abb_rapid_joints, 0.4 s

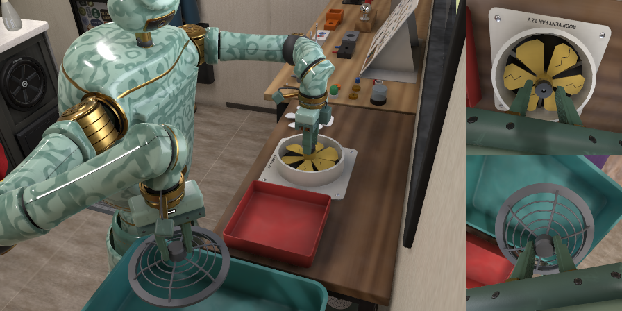R joints 124 83 -87 118 -131 139 -151, 401 -411 153, 1 0 -100, -72 -70 0, 31. L joints 98 23 -75 96 133 -130 -65, 514 77 72, 0 0 -100, 8 100 0, 38. Torso joints 221. Base. Camera 725 -830 714, -35 73 -58, 92 39 -7
T_ROB_R: MoveAbsJ [123.6,83.3,-87.3,117.5,-130.7,139.3,-151.3], vmax, fine, tool0;
T_ROB_R: g_MoveTo 30.5;
T_ROB_L: MoveAbsJ [97.6,22.7,-74.6,96.4,133.1,-130.0,-65.1], vmax, fine, tool0;
T_ROB_L: g_MoveTo 37.9;
Set_torso [220.7];
Set_base [0.0,0.0,0.0];

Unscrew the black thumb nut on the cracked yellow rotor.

T_ROB_R: MoveAbsJ [123.6,83.2,-87.3,117.5,-130.7,139.3,-151.3], vmax, fine, tool0;
T_ROB_R: g_MoveTo 0.0;
T_ROB_L: MoveAbsJ [98.1,22.9,-75.3,96.2,132.9,-128.9,-62.1], vmax, fine, tool0;
T_ROB_L: g_MoveTo 0.0;
Set_base [0.0,0.1,0.0];
